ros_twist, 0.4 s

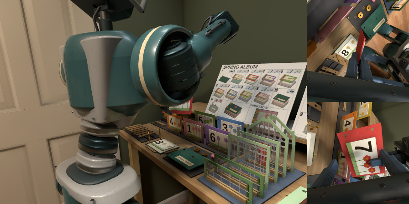R 396 87 212, 78 28 -55, 52 18 83, 94. L 462 74 220, -47 -17 -87, -81 -31 50, 5. Base. Camera -300 -516 409, 68 71 -20, 71 -70 -7

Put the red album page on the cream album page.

right_twist: {linear: {x: 0.007, y: 0.022, z: 0.013}, angular: {x: 0.02, y: -0.13, z: 0.05}}
right_gripper: {position: 0.094}
left_twist: {linear: {x: -0.002, y: -0.003, z: 0.000}, angular: {x: 0.00, y: 0.00, z: 0.00}}
left_gripper: {position: 0.000}
cmd_vel: {linear: {x: 0.000, y: 0.000}, angular: {z: 0.000}}
